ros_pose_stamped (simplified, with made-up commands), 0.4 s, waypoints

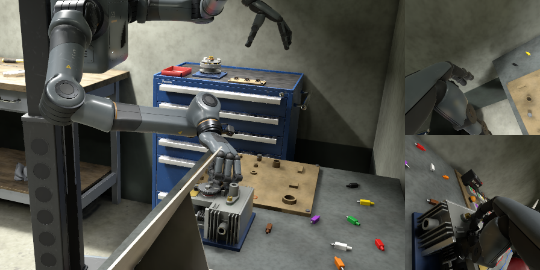R 500 -474 75, -7 -40 -91, 58 -76 29, 2, tips 17 33 107, 25 60 109, 6 44 75, -13 40 67. L 605 -12 363, 0 0 -100, -100 0 0, 96, tips 17 13 122, 29 -106 123, 6 -107 125, -18 -107 121. Base. Camera 524 -1417 522, -7 95 -32, 99 9 4
right_pose: {position: {x: 0.4997, y: -0.4735, z: 0.0746}, orientation: {x: 0.934, y: 0.289, z: -0.096, w: 0.185}}
right_gripper: {position: 0.0025}
right_thumb: {thumb_x: 0.0171, thumb_y: 0.0329, thumb_z: 0.1072}
right_index: {index_x: 0.0251, index_y: 0.0602, index_z: 0.1091}
right_middle: {middle_x: 0.0056, middle_y: 0.0436, middle_z: 0.0751}
right_ring: {ring_x: -0.0131, ring_y: 0.0403, ring_z: 0.0667}
left_pose: {position: {x: 0.6053, y: -0.0119, z: 0.3629}, orientation: {x: -0.707, y: 0.707, z: 0.000, w: 0.000}}
left_gripper: {position: 0.0960}
left_thumb: {thumb_x: 0.0169, thumb_y: 0.0126, thumb_z: 0.1220}
left_index: {index_x: 0.0291, index_y: -0.1060, index_z: 0.1235}
left_middle: {middle_x: 0.0056, middle_y: -0.1069, middle_z: 0.1246}
left_ring: {ring_x: -0.0180, ring_y: -0.1070, ring_z: 0.1210}
base: {forward: 0.0000, left: 0.0000, turn_left: 0.000}

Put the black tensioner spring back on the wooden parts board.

right_pose: {position: {x: 0.4989, y: -0.4729, z: 0.0711}, orientation: {x: 0.934, y: 0.290, z: -0.097, w: 0.184}}
right_gripper: {position: 0.0000}
right_thumb: {thumb_x: 0.0172, thumb_y: 0.0369, thumb_z: 0.1084}
right_index: {index_x: 0.0240, index_y: 0.0541, index_z: 0.1092}
right_middle: {middle_x: 0.0056, middle_y: 0.0436, middle_z: 0.0752}
right_ring: {ring_x: -0.0132, ring_y: 0.0403, ring_z: 0.0664}
left_pose: {position: {x: 0.6062, y: -0.0122, z: 0.3625}, orientation: {x: -0.707, y: 0.707, z: 0.000, w: 0.000}}
base: {forward: 0.0000, left: 0.0000, turn_left: 0.001}
